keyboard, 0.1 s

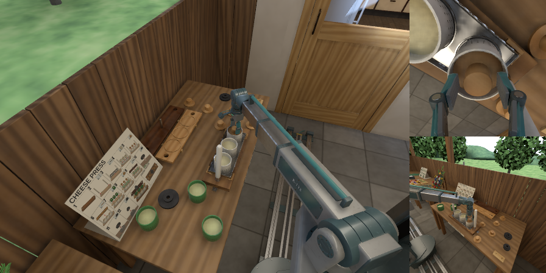R 164 908 916, 0 100 0, -33 0 95, 54. Base. Camera 1030, -1 73 68, 100 1 0

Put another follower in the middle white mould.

> r7
